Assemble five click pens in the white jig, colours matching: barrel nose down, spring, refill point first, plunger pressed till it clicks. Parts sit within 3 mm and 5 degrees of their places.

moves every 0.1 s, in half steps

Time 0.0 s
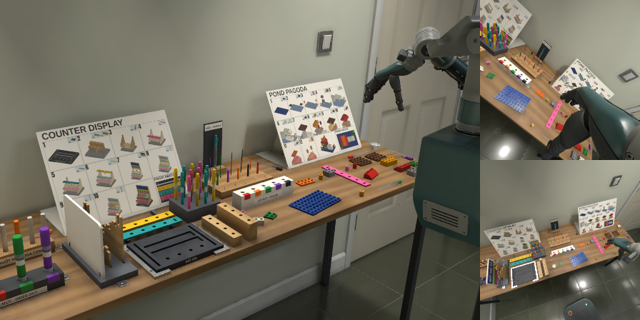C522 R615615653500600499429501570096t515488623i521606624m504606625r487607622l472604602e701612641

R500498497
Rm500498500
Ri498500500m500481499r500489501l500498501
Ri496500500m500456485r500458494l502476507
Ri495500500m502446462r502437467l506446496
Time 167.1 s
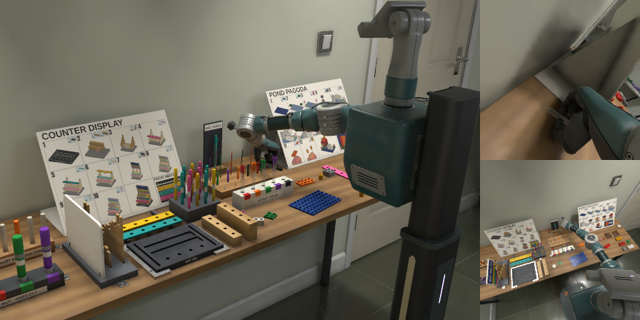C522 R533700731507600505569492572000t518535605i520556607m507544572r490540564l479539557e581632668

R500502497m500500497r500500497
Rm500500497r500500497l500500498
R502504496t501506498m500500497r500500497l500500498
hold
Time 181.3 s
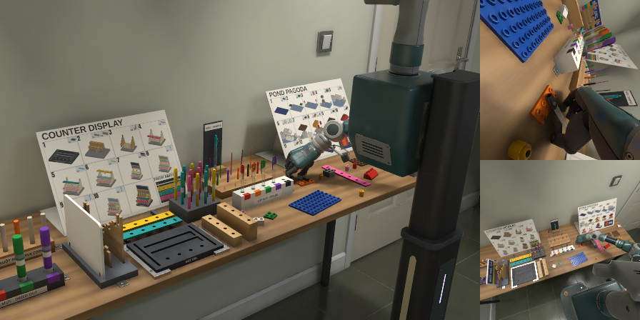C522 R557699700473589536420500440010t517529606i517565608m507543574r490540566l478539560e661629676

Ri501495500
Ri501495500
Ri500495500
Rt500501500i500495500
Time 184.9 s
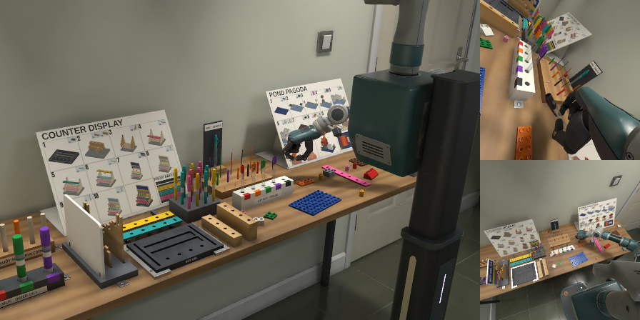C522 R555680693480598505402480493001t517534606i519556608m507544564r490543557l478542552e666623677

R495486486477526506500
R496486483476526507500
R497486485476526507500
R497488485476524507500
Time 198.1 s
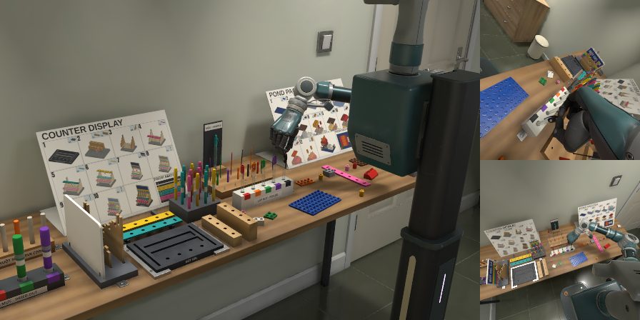C522 R545664668493600504446499416000t517538606i519552608m507544571r490540563l479540557e639622684

hold
Rt500501500i500499500
Rt500499500i500499500
Ri500501500
Rt500498500i500502500
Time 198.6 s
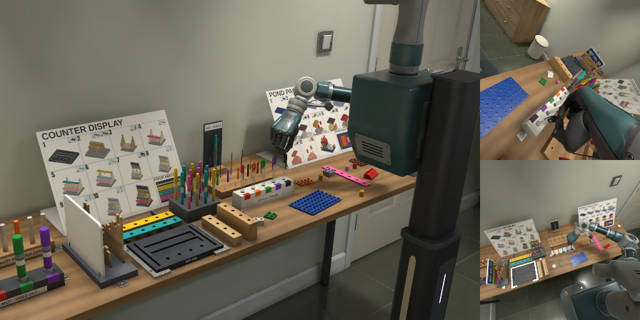C522 R545664668493600504446499416000t517537607i519552608m507544571r490540563l479540557e639622684

Rt500495500i499508500m500500501r500500501l500500501
Ri499508500m500500502r500500502l500500502
Rt500498500
Rm499500502r500500502
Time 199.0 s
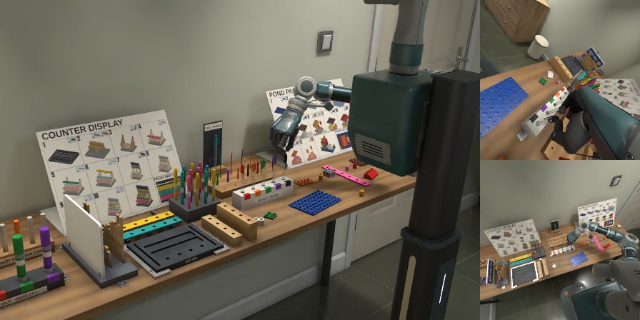C522 R545664668493600504446499416004t517533607i518561608m507544572r490540565l479540559e639622684

R496490498
R490476500l500499501
R471482508m500500501
R445508522
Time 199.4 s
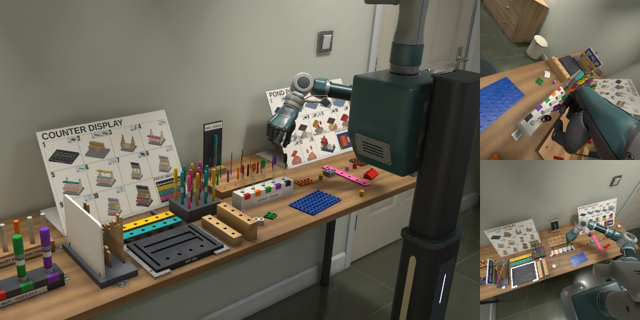C522 R540661670493600504446499416004t517533607i518561608m506544574r490540566l479539560e636621684

R426538530
R423562530503500500500
R434576524
R449586519504500502500
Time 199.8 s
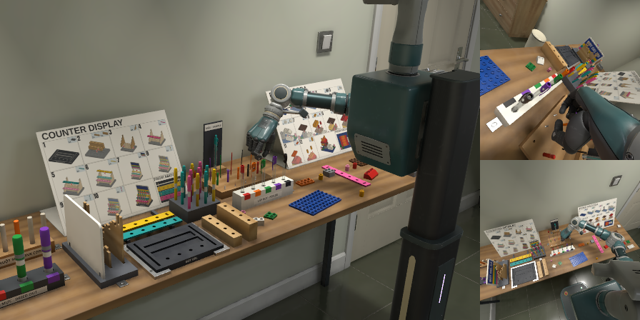C522 R525675677493600505446500416004t517533607i518561608m506544574r490540566l479539560e619625681

R468580513
R485564506e475518486
R494540502
hold
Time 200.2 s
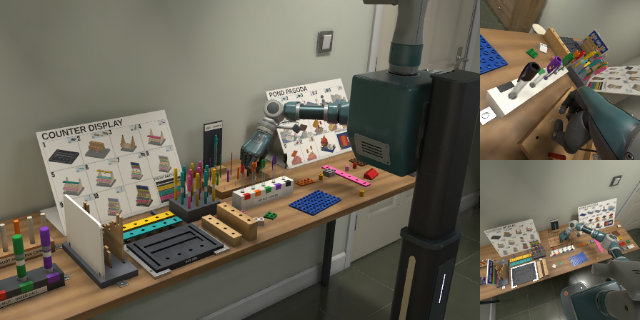C522 R521687679492600505446500416004t517533607i518561608m506544574r490540566l479539560e613629678

R499502496
hold
hold
hold
R502508499
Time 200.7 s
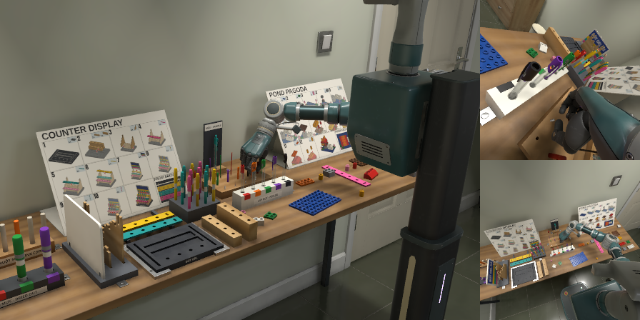C522 R521687678492599506446500416004t517533607i518561608m506544574r490540566l479539560e613630678

R502518499
R500520497
R500518497
hold
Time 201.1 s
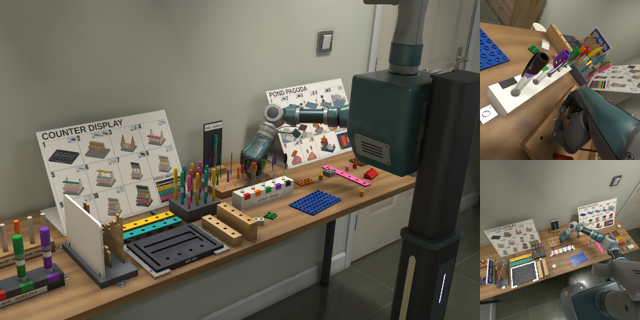C522 R521691679492599506446500416004t517533607i518561608m506544574r490540566l479539560e613631677

hold
hold
Rt500505500i500495500
hold
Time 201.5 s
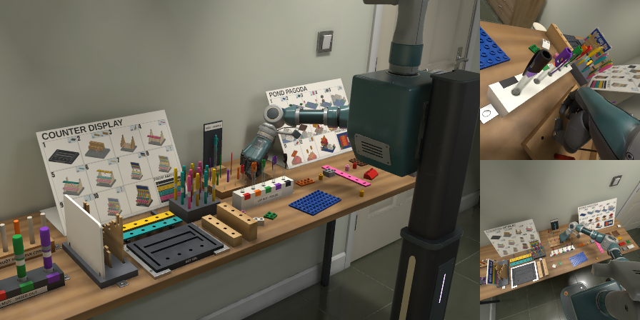C522 R521691679492599506446500416001t517535607i518559608m506544574r490540566l479539560e613632677

Ri501495500
Ri501495500
Ri501495500
Rt500501500
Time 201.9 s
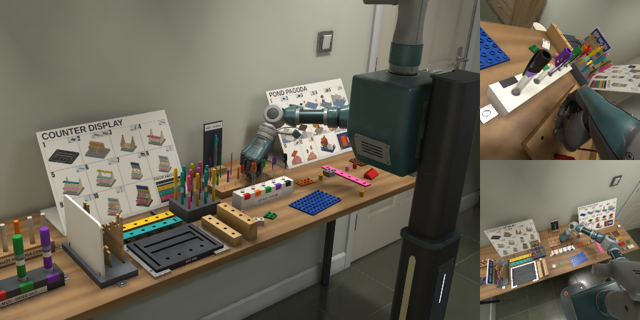C522 R521691679492599506446500416000t517538607i519553609m506544574r490540566l479539560e613632677

Rt500504500i500498499
Rt500501499
Ri500498498m500500498r500500499l500501498
Rm500500497r500500498
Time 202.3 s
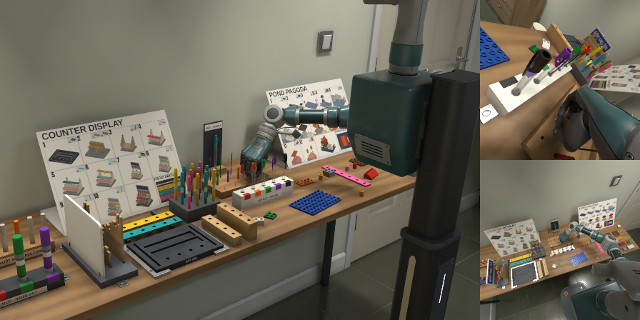C522 R521691679492599506446500416000t517538607i519553608m506544573r490540565l478539559e613631677

Rt500502499i500497499l500501498
Rm500500498r500501498
hold
R500490497
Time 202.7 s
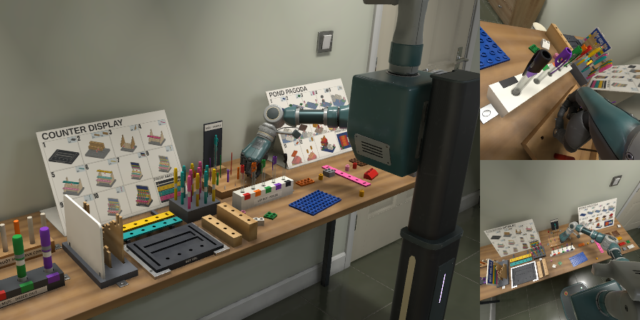C522 R521691679492599506446500416000t517538607i519552608m506544571r490541563l478540557e613631677

R500476497
R501454494
R506434488
R513420481498500501500
